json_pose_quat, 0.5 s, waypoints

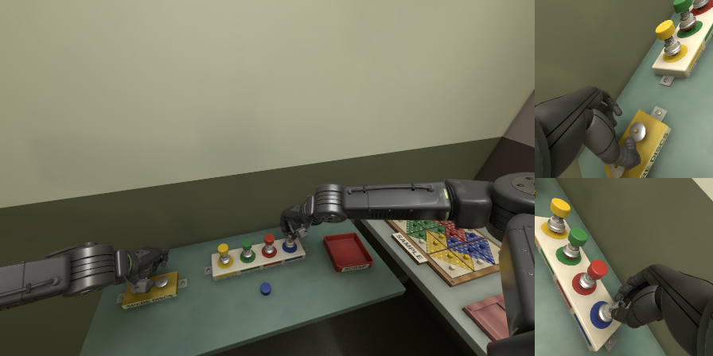R 518 -199 844, 0 0 -100, 92 39 0, 9, tips 13 28 105, 20 49 105, 6 49 106, -8 34 52, -18 33 47. L 502 159 817, 0 0 -100, -92 40 0, 24, tips 13 -14 91, 13 -65 92, 5 -37 63, -8 -34 56, -18 -32 50. Base. Camera 139 -24 1322, 80 -22 -56, -27 -96 0
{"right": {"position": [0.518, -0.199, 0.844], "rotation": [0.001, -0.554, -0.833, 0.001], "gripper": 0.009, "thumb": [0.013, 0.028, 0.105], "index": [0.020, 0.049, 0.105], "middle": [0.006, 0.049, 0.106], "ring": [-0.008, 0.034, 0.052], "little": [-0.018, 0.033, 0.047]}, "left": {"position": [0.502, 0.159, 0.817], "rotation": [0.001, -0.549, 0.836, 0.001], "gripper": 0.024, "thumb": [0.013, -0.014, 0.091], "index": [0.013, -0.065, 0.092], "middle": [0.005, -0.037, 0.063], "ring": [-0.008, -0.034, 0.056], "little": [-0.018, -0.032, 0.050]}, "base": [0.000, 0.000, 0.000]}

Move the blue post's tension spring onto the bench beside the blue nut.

{"right": {"position": [0.473, -0.171, 0.849], "rotation": [0.001, -0.554, -0.833, 0.002], "gripper": 0.000, "thumb": [0.013, 0.033, 0.103], "index": [0.019, 0.047, 0.104], "middle": [0.005, 0.045, 0.104], "ring": [-0.008, 0.035, 0.051], "little": [-0.018, 0.034, 0.046]}, "left": {"gripper": 0.023, "thumb": [0.013, -0.015, 0.090], "index": [0.013, -0.064, 0.092]}}
